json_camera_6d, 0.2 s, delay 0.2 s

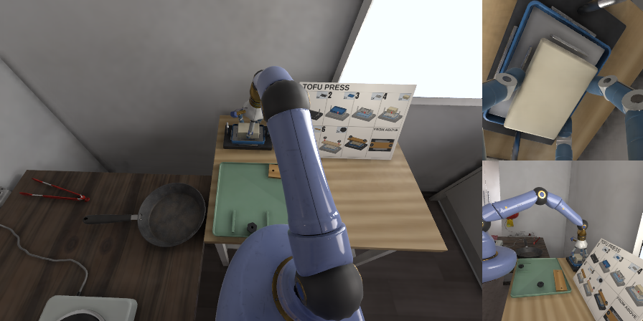R 33 -149 953, -16 44 88, 6 -89 46, 61, tips 0 -50 147, 28 18 149, -28 18 149. Base. Camera 773, 0 -56 -83
{"arm": {"position": [0.033, -0.149, 0.953], "rotation": [-0.985, -0.128, -0.117, 0.061, -0.887, 0.457], "gripper": 0.061, "thumb": [0.000, -0.050, 0.147], "index": [0.028, 0.018, 0.149], "middle": [-0.028, 0.018, 0.149]}, "base": [0.000, 0.000, 0.000]}

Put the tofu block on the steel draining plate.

{"arm": {"position": [0.033, -0.149, 0.953], "rotation": [-0.985, -0.128, -0.117, 0.061, -0.887, 0.458], "gripper": 0.072, "thumb": [0.000, -0.056, 0.147], "index": [0.034, 0.021, 0.149], "middle": [-0.034, 0.022, 0.148]}, "base": [0.000, 0.000, 0.000]}
